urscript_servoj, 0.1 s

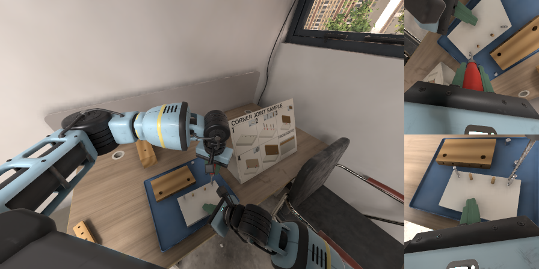R joints 57 26 -68 117 -148 56 9, 392 52 37, 30 66 -69, 92 -40 1, 0. L joints 110 21 -89 97 -98 89 -116, 489 52 149, 4 0 -100, 21 98 1, 27. Torso joints 415. Base. Camera 191 20 581, 73 18 -65, 23 -97 0
servoj([0.9896, 0.4604, -1.1820, 2.0489, -2.5798, 0.9831, 0.1559]) # right
rq_move(255) # right
servoj([1.9123, 0.3638, -1.5574, 1.6981, -1.7103, 1.5546, -2.0186]) # left
rq_move(193) # left
set_torso([0.415])
set_base([0.000, 0.000, 0.0000])

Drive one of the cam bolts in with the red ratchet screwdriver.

servoj([0.9886, 0.4569, -1.1889, 2.0327, -2.5786, 0.9900, 0.1539]) # right
servoj([1.9124, 0.3647, -1.5548, 1.6923, -1.7006, 1.5503, -2.0832]) # left
rq_move(255) # left
set_base([0.000, 0.000, -0.0001])
